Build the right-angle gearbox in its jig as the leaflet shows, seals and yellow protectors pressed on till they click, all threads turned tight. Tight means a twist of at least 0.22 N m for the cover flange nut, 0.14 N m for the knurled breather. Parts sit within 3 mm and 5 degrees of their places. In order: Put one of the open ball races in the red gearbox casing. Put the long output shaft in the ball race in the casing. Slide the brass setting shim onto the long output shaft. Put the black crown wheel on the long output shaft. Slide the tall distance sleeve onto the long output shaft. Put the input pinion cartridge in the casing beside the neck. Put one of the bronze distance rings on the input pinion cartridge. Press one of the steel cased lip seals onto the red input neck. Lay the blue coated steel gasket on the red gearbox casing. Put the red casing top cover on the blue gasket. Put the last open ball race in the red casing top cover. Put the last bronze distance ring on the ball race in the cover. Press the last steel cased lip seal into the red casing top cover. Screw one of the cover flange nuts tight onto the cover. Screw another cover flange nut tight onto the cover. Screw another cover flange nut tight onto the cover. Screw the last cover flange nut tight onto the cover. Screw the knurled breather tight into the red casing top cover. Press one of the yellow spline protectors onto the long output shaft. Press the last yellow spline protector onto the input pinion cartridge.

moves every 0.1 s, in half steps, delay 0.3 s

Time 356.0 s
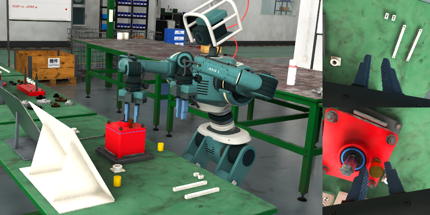C513 R477623699499600499592501461030e465574773 L525606652500600500555500417020e598570645

hold
hold
R500500500500526500500e501494498
R500500500500572500500
R500500500500606498500
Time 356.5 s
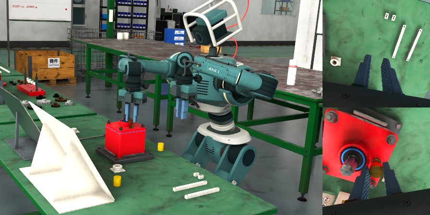C513 R477623699499600499592501461024e465574773 L525606652500600500555500417020e598570645

R500500500500618498500
R498500500498620499500
R498500500498620499500
R498500500498620499500e500488502
R499500502498622499500
